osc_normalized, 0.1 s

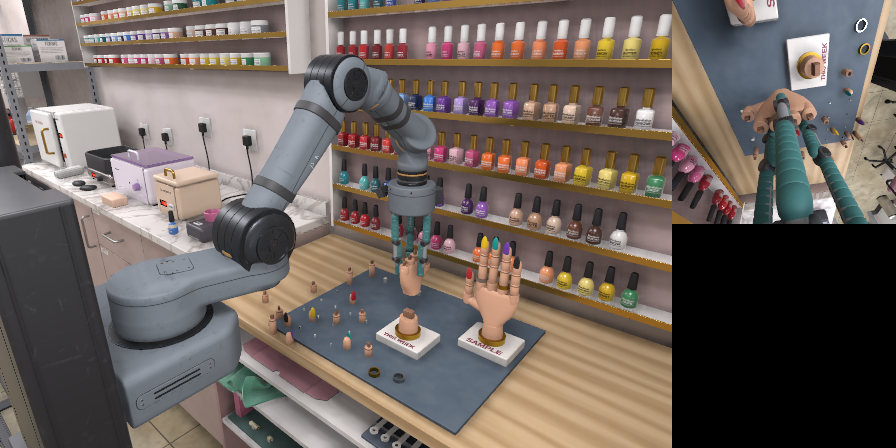R 601 -79 148, 1 -1 -100, -81 -58 0, 40. Base. Camera -187 -622 620, 67 65 -36, 69 -72 -2

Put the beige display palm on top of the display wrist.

[-0.041, -0.036, 0.035, -0.004, 0.003, 0.319, 0.54, 0.000, 0.000, 0.000]
